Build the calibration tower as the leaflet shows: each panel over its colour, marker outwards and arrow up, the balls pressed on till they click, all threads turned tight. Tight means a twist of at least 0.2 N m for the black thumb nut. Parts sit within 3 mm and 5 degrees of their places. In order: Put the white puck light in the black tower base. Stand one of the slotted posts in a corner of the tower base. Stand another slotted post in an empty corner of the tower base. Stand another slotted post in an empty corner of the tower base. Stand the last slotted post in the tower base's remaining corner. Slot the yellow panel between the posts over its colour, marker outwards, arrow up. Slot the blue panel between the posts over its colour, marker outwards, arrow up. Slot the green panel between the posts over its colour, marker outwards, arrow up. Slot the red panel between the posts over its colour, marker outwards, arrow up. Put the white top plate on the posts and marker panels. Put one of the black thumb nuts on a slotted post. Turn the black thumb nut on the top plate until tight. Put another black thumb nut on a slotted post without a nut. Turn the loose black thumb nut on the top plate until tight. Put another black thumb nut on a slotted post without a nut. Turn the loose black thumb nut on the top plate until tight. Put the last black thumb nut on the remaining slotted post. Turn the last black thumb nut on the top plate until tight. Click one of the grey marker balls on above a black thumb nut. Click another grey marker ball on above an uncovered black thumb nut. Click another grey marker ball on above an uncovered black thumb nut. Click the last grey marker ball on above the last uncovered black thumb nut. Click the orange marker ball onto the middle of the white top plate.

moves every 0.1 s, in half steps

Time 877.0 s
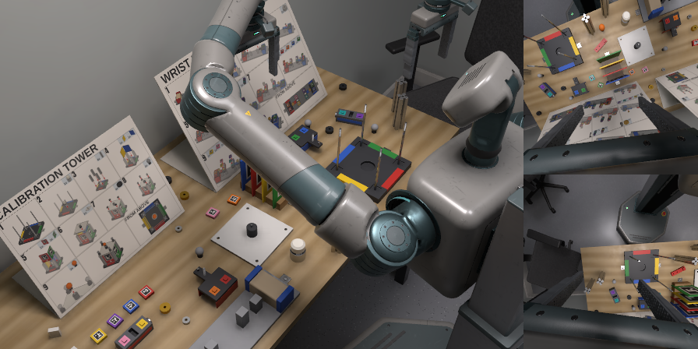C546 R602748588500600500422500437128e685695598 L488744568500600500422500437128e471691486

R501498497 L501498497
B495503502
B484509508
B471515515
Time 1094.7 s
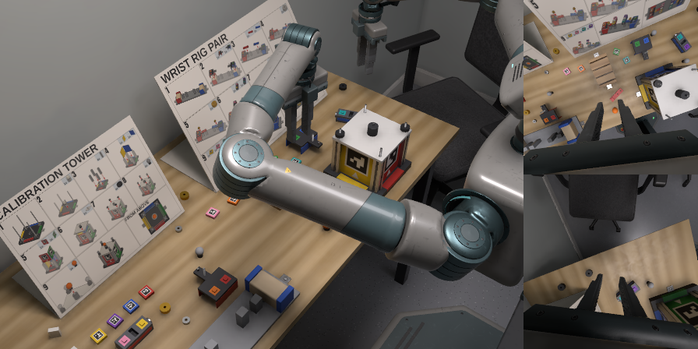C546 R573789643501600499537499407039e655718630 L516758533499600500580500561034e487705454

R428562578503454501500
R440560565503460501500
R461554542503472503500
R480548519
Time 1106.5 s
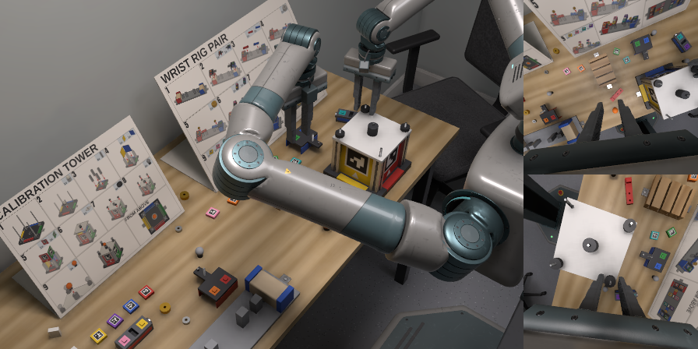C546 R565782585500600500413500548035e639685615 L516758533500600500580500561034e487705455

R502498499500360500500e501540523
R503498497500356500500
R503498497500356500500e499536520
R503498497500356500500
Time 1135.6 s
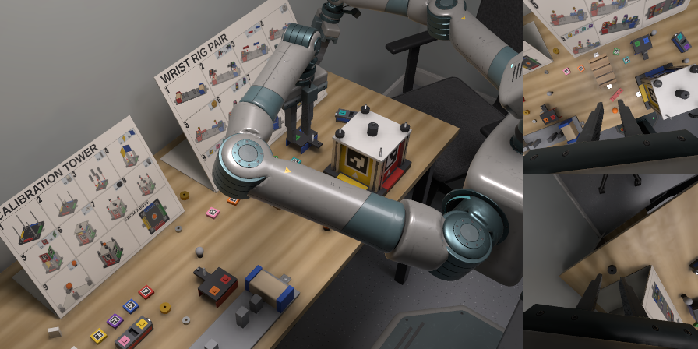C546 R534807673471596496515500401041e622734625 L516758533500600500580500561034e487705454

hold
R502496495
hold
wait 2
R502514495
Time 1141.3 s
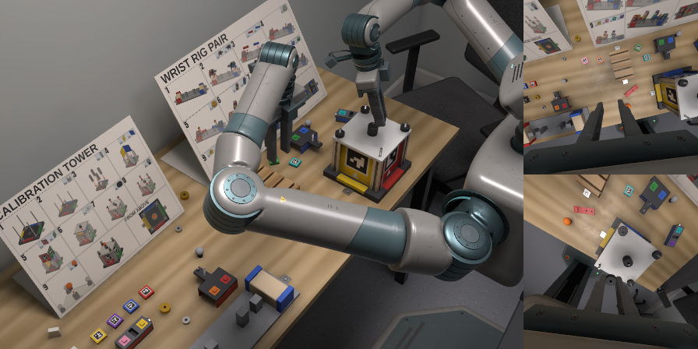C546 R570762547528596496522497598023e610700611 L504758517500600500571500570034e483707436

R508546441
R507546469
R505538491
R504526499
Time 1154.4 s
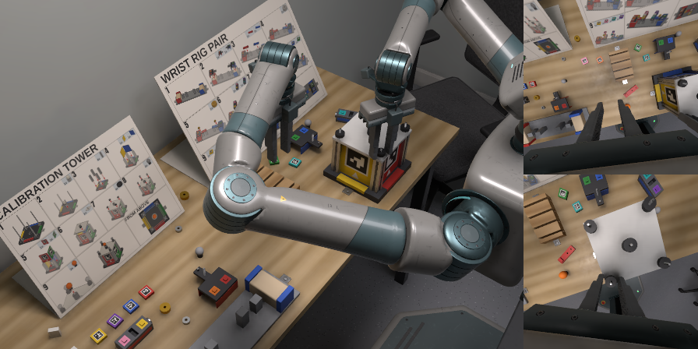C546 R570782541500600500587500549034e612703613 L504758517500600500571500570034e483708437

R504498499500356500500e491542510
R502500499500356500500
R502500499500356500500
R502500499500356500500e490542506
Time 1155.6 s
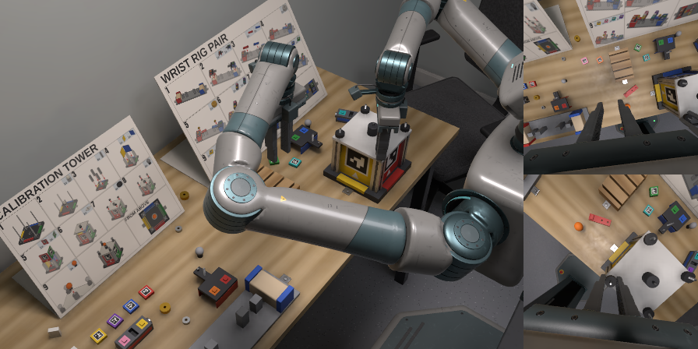C546 R570782541500600500519500598025e610710615 L504758517500600500571500570034e483708437

R502498499500644500500e510458492
R502498499500644500500
R502498499500646500500
R502498499500646500500e511460489
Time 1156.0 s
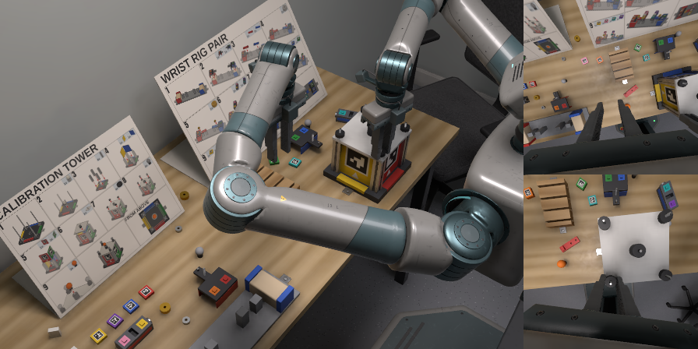C546 R570782541500600500586500551025e611704613 L504758517500600500571500570034e483707437

R502498499500644500500
R502498499500644500500e511456485
R502498499500644500500
R502498499500646500500
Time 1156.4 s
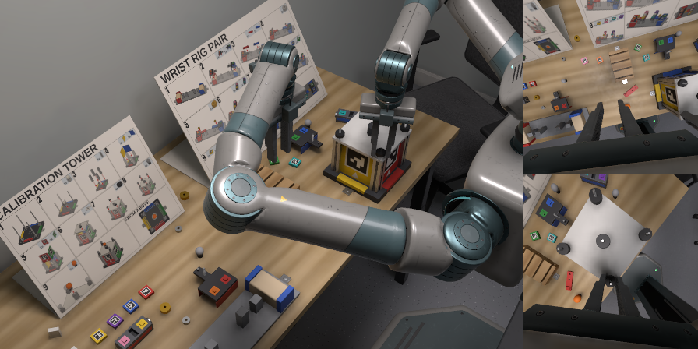C546 R570782541500600500595500469025e613696611 L504758517500600500571500570034e483708437

R502498499500646500500e508458482
R502498499500646500500
R502498499500644500500e511452478
R502498499500644500500
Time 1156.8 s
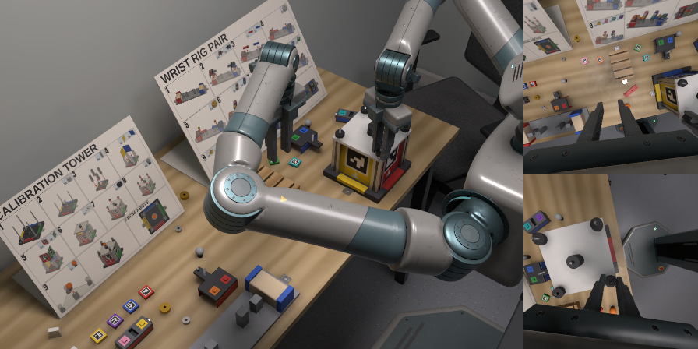C546 R570782541501600500549500413025e615688607 L504758517500600500571500570034e483708437

R502498499500644500500
R502498499500644500500e510450470
R502498499500644500500
R502498499500646500500
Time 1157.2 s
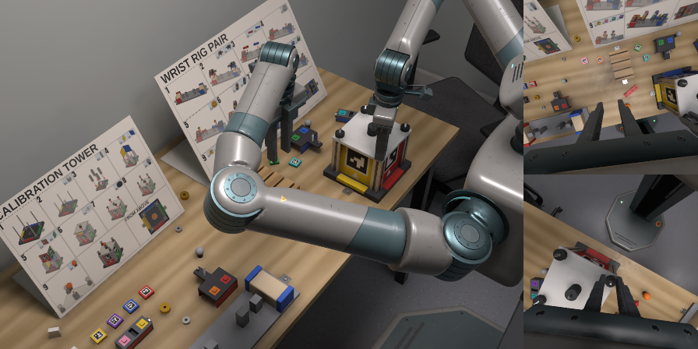C546 R570782541501600500468500405025e617680602 L504758517500600500571500570034e483708437

R502498499500646500500e508446460
R502498499500644500500
R502498499500644500500
R502498499500636500500
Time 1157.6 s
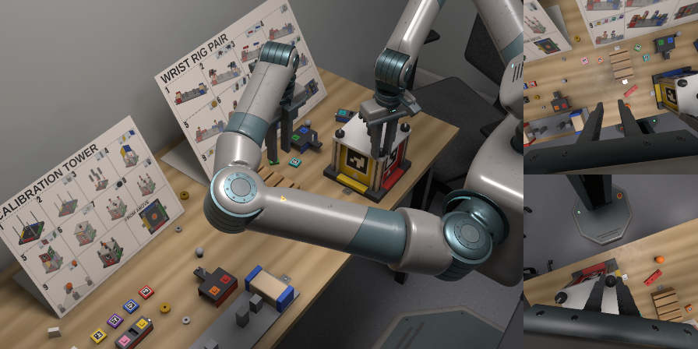C546 R570782541500600499408500462025e618670595 L504758517500600500571500570034e483708437

R502498499500598500500
R502498499500554500500
hold
hold
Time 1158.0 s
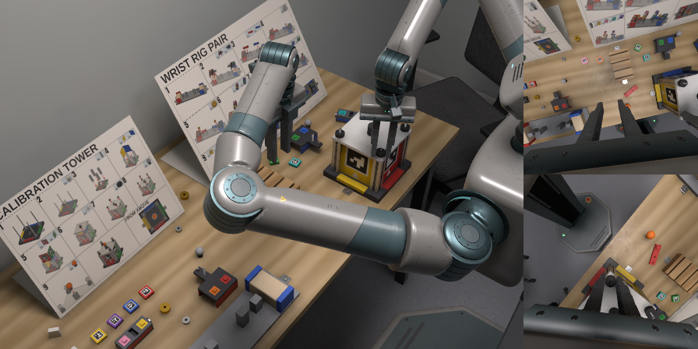C546 R570782541500600499401500514025e619666591 L504758517500600500571500570034e483708437

hold
hold
R502498499500452500510e496518517
R502498499500406500509
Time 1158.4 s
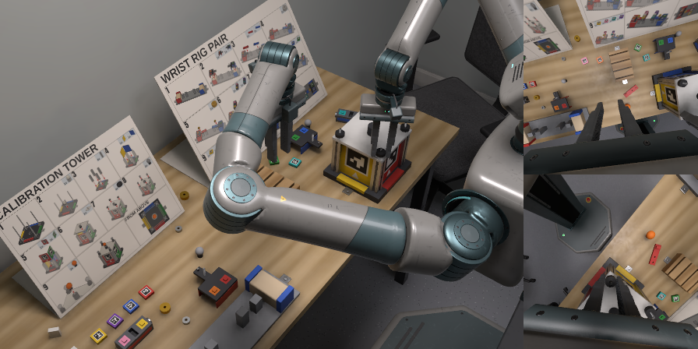C546 R570782541500600499400500509031e619666591 L504758517500600500571500570034e483708437

R502498499500370500500
R503498501501360502500e492560551
R503498501501356502500
R504498499500356500500
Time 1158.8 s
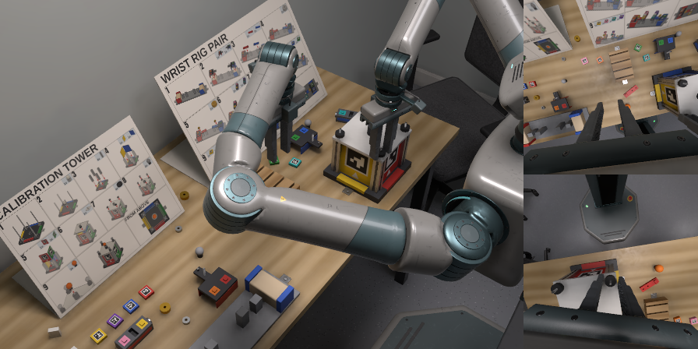C546 R570782541500600500423500436034e618675599 L504758517500600500571500570034e483708437

R504500499500356500500e487558538
R502500499500356500500
R502500499500356500500
R502498499500356500500e487554527
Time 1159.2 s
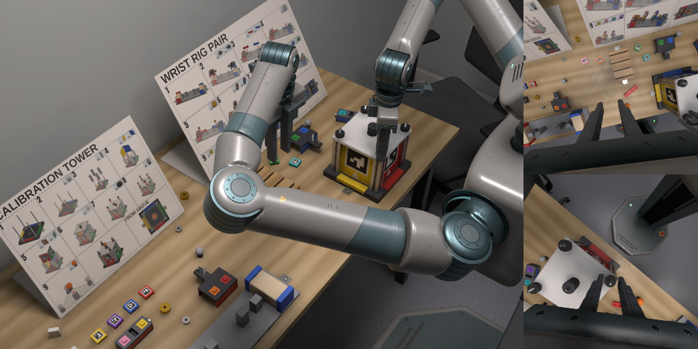C546 R570782540500600500496500400034e616684605 L504758517500600500571500570034e483707436

R503498501501356502500
R503498501501356502500
R502500499501356502500e489548520
R502500499500356500500
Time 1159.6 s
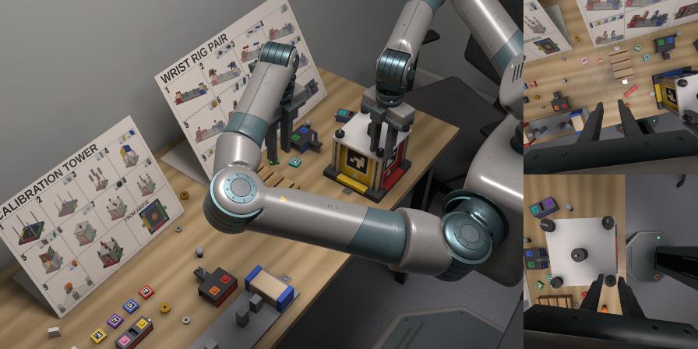C546 R570781541500600500565500424034e614693610 L504758517500600500571500570034e483708436

R502500499502354499500
R502500499500354500500e489544515
R502498499501356502500
R502498499501356502500
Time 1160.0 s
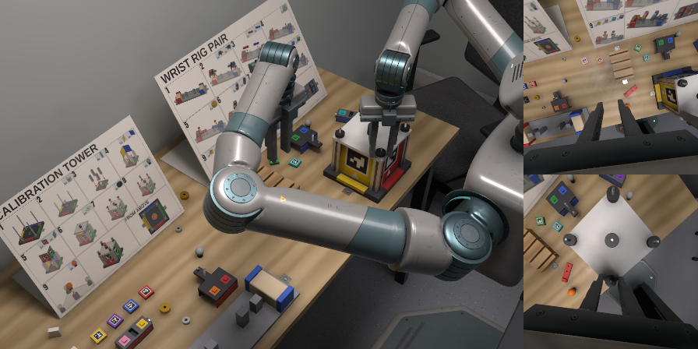C546 R570782541500600500600500509034e612700612 L504758517500600500571500570034e483707436

R504498499500356500500
R502500499500356500500e492544512
R502500499500356500500
R502500499501356502500
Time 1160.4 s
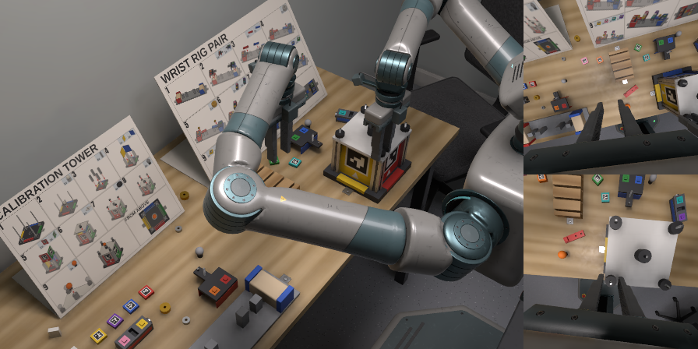C546 R570782541500600500560500580034e611707614 L504758517500600500571500570034e483708436

R502498499501354502500e493540509
R502498499500354500500
R502498499500356500500
R502500499500372500479
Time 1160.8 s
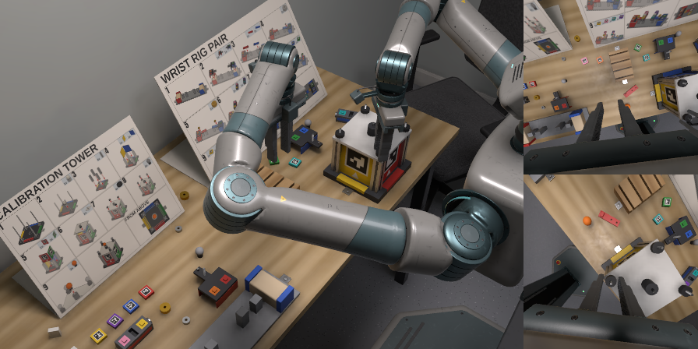C546 R570781541500600500480500598034e609714615 L504758517500600500571500570034e483708437

R502500499500450500500e499512503
R502500499500538500500
R504500499500606500500
R504500499500634500500
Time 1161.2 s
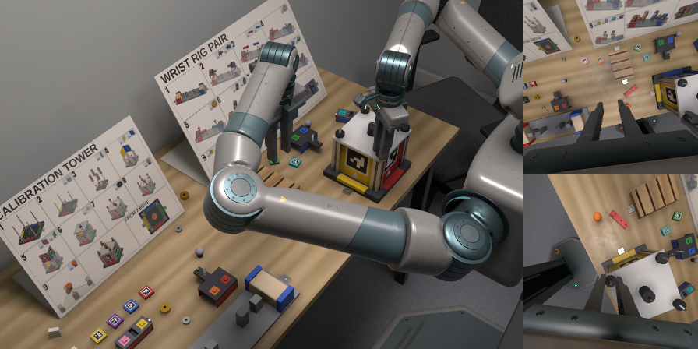C546 R570782541500600500479500598024e609714615 L504758517500600500571500570034e483708437

R504500499500642500500e509464494
R504500499500644500500
R504500499500644500500
R504500499500644500500e509462490
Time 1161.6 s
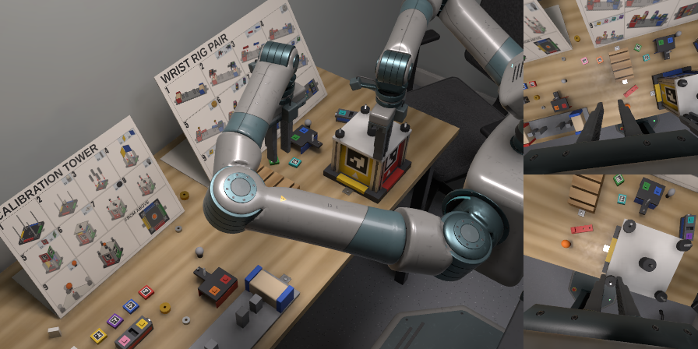C546 R570782541499600500558500582024e611707614 L504758517500600500571500570034e483707437

R504498499500644500500
R504498499500646500500
R504498499500646500500e508460488
R503498497500646500500
